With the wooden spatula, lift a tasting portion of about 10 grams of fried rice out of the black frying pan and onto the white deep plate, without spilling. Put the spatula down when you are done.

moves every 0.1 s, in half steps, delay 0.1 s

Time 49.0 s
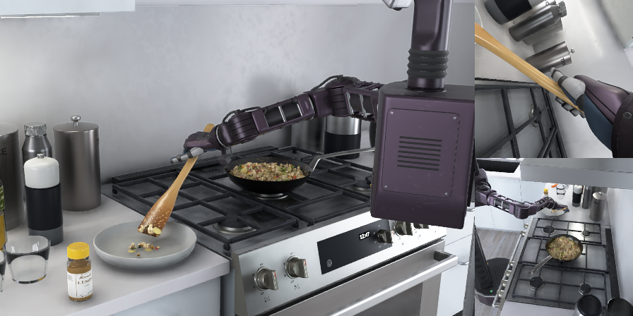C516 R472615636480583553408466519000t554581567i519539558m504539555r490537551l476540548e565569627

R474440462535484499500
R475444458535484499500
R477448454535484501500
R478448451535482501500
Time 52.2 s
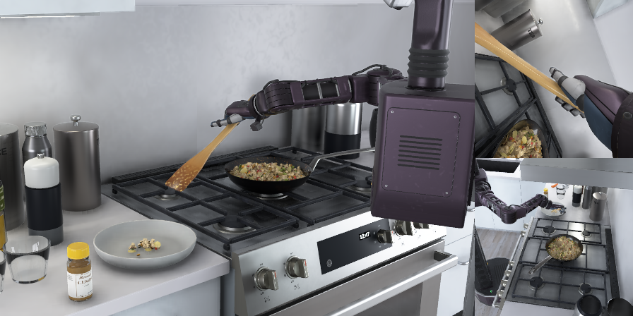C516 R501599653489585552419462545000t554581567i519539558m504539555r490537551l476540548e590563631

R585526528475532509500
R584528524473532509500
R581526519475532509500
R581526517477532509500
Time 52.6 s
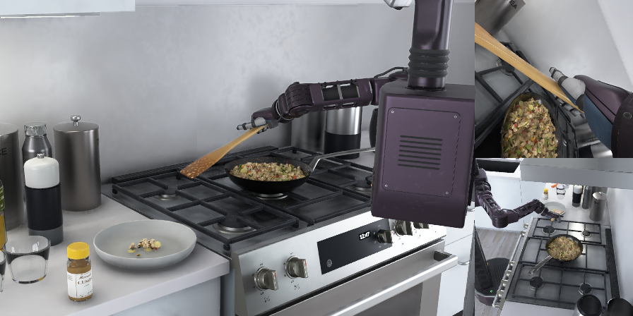C516 R519605659493592538434467568000t554581567i519539558m504539555r490537551l476540548e603565630

R582530514479534508500
R584534514484536509500e559508480
R586538513488536511500e557510478
R586542513492538512500
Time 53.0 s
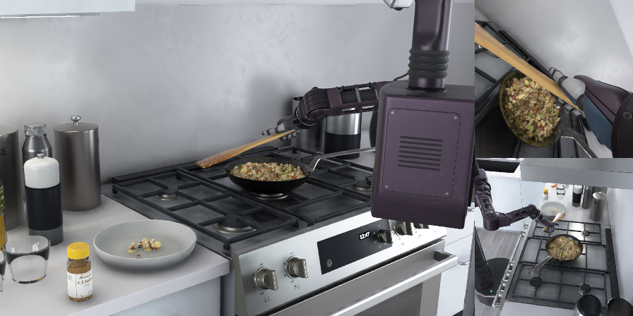C516 R535612661494596527454473585000t554581567i519539558m504539555r490537551l476540548e615565627

R584542512494540511500
R577544509496540511500
R569544509496538511500
R558546507494536511500
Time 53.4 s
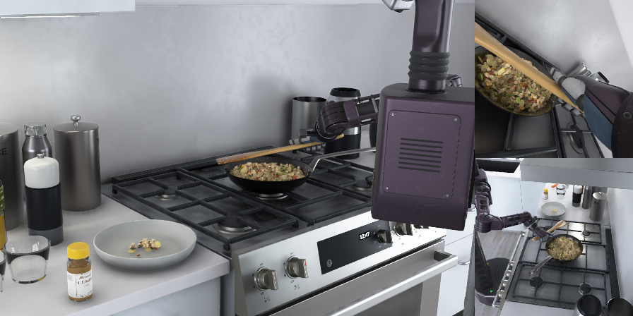C516 R552620664493597525481474595000t554581567i519539558m504539555r490537551l476540548e624566623

R544550506496528511500
R529556502498522511500
R514558499498512509500
R504554499499506506500
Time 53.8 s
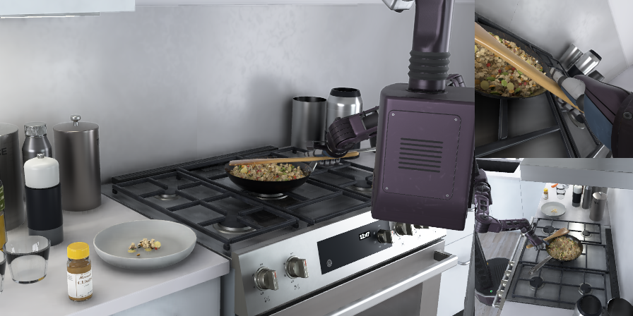C516 R560631665490597524501476597000t554581567i519539558m504539555r490537551l476540548e626566622

R500544498499502504500
R498530498501500504500
R499518496e496510499
R500508498
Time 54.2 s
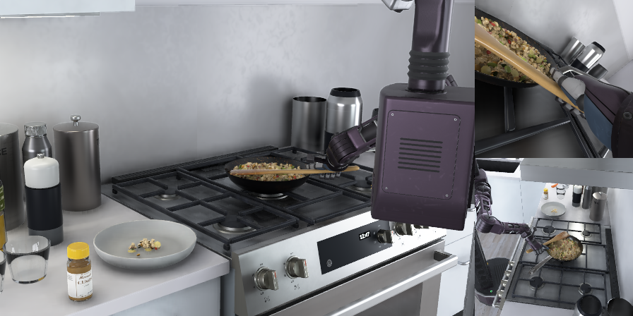C516 R560639665487596524503476597000t554581567i519539558m504539555r490537551l476540548e623567624

R500502498
hold
hold
hold
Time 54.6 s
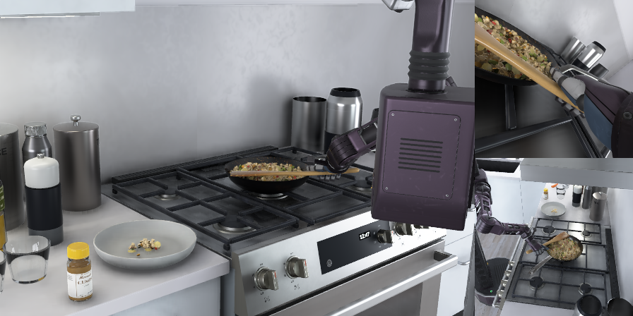C516 R560640665487596524503476597000t554581567i519539558m504539555r490537551l476540548e623568624

hold
R496498499
hold
hold
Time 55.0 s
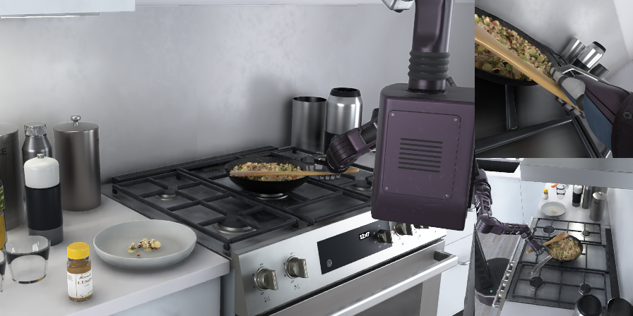C516 R560640665487596524503476597000t554581567i519539558m504539555r490537551l476540548e623568624

hold
hold
hold
hold
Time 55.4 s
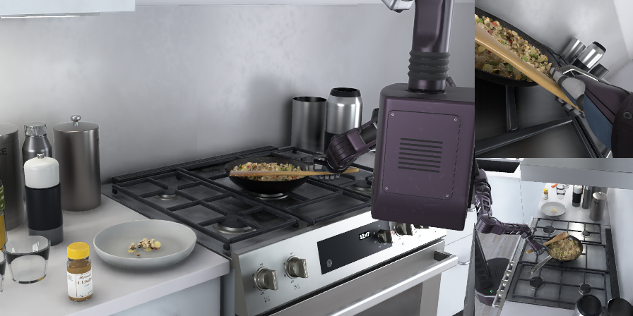C516 R560640665487596524503476597000t554581567i519539558m504539555r490537551l476540548e622568624

hold
Ri500501505m500501507r500500508l500498505
Ri500513522m500512528r500510527l500504518
Ri500523527m500529536r499524534l498517526
Ri501527521m500527526r499524525l498515519
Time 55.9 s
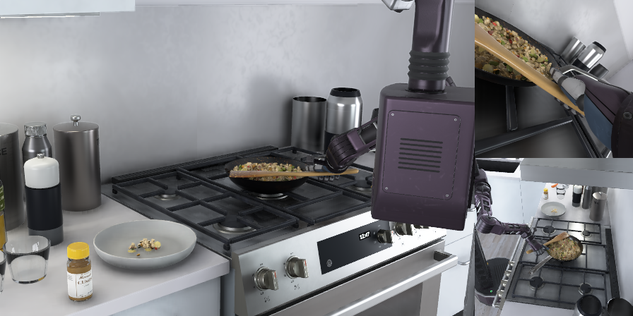C516 R560640665487596524503476597000t554580567i518540567m504540566r490537562l476539556e622568624

Ri501517507m500518510
Ri501509503m500509503r499510504l499506503
Ri500503501r500506502
hold
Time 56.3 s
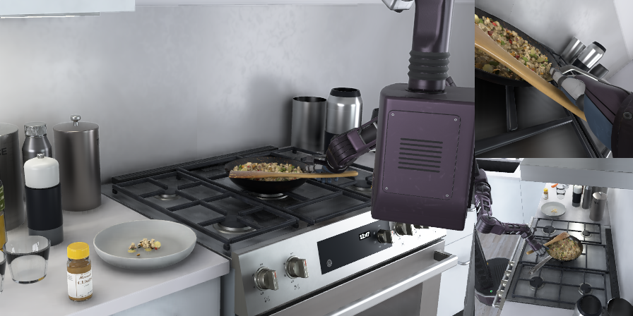C516 R560640665487596524503476597000t554580567i519566587m504567593r489562588l474554575e622568624

Rr500501500
R500496500
R498490502
R499482504
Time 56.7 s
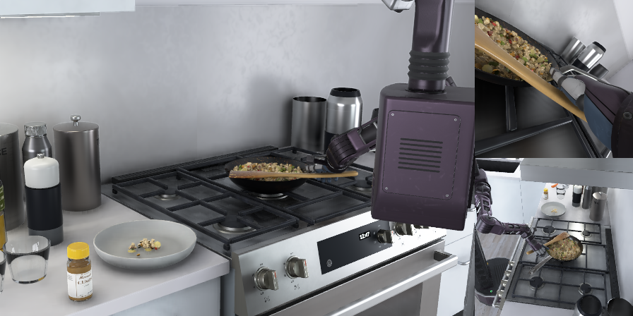C516 R560639665487596524503476597000t554580567i519567588m504570594r489566589l473557576e623568624

R499474506
R499464506
R499454504
R498444502
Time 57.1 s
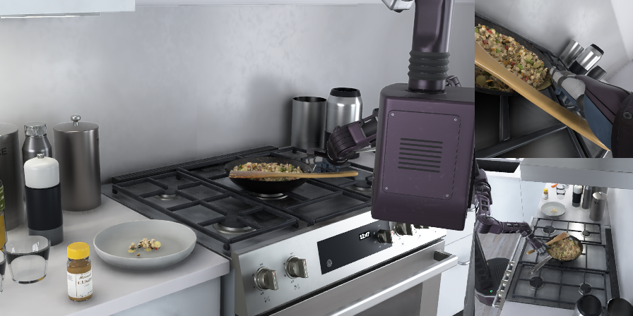C516 R560634667487596524503476597000t554580567i519567588m504570594r489566589l473557576e625567623

R498436498
R500430498e526502485
R499424496e524502487
R499422496e518504488
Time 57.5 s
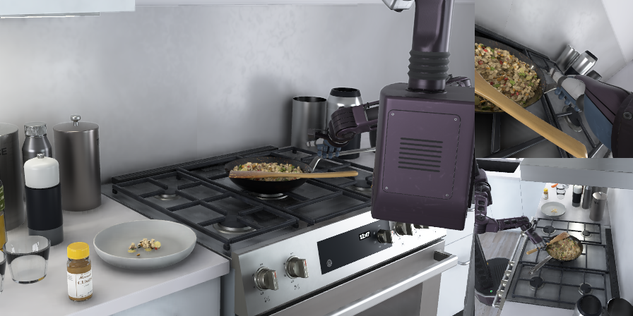C516 R560621667487596524503476597000t554580567i519567588m504570594r489566589l473557576e629567620

R499430494e511494494
R497438495e507486496
R497456496e504484499
R498470498
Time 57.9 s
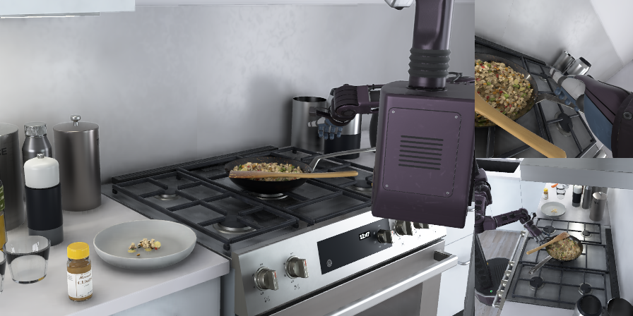C516 R560608666487596524503476597000t554580567i519567588m504570594r489566589l473557576e632566618

hold
hold
hold
hold
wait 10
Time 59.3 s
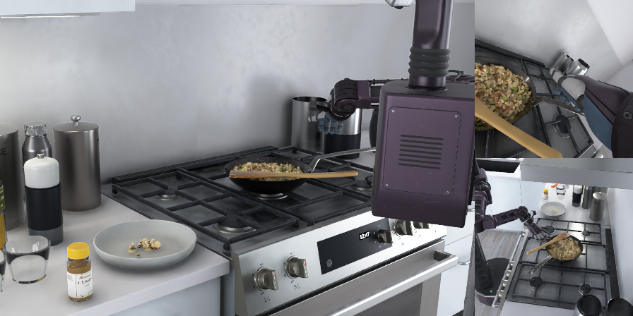C516 R560605666487596524503476597000t554580567i519567588m504570594r489566589l473557576e632565618

hold
hold
hold
hold
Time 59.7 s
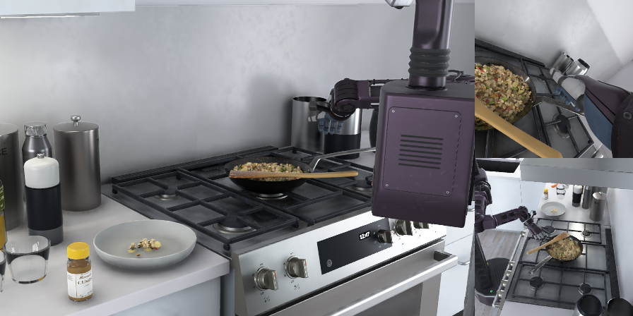C516 R560605666487596524503476597000t554580567i519567588m504570594r489566589l473557576e632565618

done
